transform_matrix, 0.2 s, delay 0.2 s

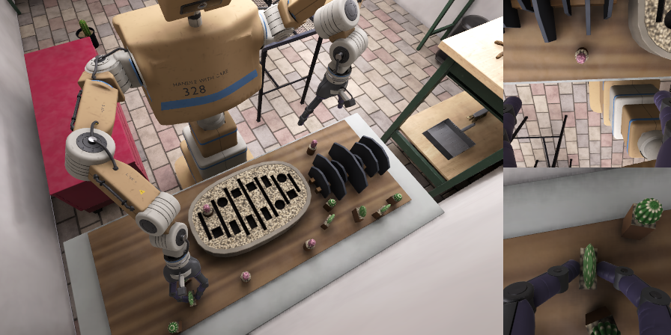R 643 -320 52, 54 -12 -83, -23 -97 0, 14, tips 0 -14 146, 0 16 147. L 368 252 237, 0 0 -100, 0 -100 0, 126, tips 0 75 146, 0 -74 147. Base. Camera 725 -198 872, -40 23 -89, 46 89 3
right matrix: 0.808 -0.230 0.542 0.643 -0.193 -0.973 -0.124 -0.320 0.556 -0.004 -0.831 0.052; gripper: 0.014; thumb: 0.000 -0.014 0.146; index: 0.000 0.016 0.147
left matrix: 1.000 0.001 -0.003 0.368 0.001 -1.000 0.001 0.252 -0.003 -0.001 -1.000 0.237; gripper: 0.126; thumb: 0.000 0.075 0.146; index: 0.000 -0.074 0.147
base: 0.000 0.000 0.000

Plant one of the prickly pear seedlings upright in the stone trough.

right matrix: 0.810 -0.221 0.543 0.636 -0.186 -0.975 -0.119 -0.307 0.556 -0.005 -0.831 0.105; gripper: 0.000; thumb: 0.000 -0.010 0.145; index: 0.000 0.010 0.145
left matrix: 1.000 0.001 -0.003 0.369 0.001 -1.000 0.000 0.252 -0.003 0.000 -1.000 0.237
